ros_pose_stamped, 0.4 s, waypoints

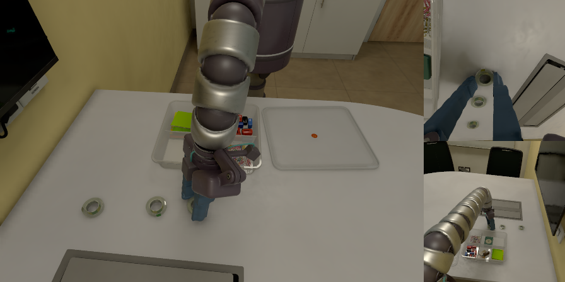R 665 447 16, 23 4 -97, 24 97 9, 47. Camera 807 678 550, -42 -53 -73, -77 64 -1
pose: {position: {x: 0.6653, y: 0.4469, z: 0.0163}, orientation: {x: 0.126, y: 0.985, z: 0.034, w: 0.113}}
gripper: {position: 0.0471}

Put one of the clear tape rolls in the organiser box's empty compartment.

pose: {position: {x: 0.6630, y: 0.4352, z: 0.0663}, orientation: {x: 0.158, y: 0.980, z: 0.027, w: 0.113}}
gripper: {position: 0.0394}
